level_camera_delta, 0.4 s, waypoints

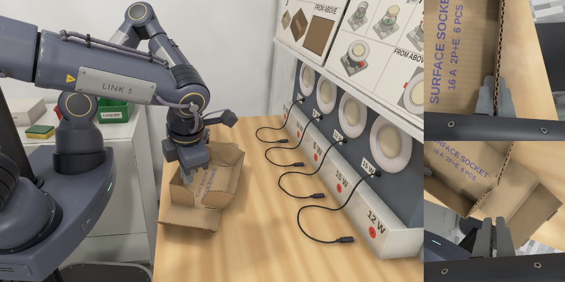R -58 377 518, -6 96 26, 42 26 -87, 5. L -78 497 729, -9 90 -42, -98 1 21, 2. Base. Camera 517, -1 49 87, 100 1 0

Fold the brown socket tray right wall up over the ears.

R507478454505468484562 L499505500498500501498 B500500500
